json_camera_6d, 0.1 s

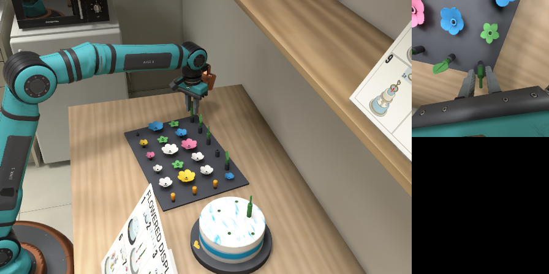R -52 -105 1635, -2 79 61, -79 -38 47, 23. Camera 982, 1 -79 -61
{"arm": {"position": [-0.052, -0.105, 1.635], "rotation": [-0.608, 0.474, -0.637, -0.794, -0.382, 0.474], "gripper": 0.023}}

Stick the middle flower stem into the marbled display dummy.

{"arm": {"position": [-0.052, -0.105, 1.635], "rotation": [-0.608, 0.480, -0.632, -0.794, -0.382, 0.474], "gripper": 0.020}}
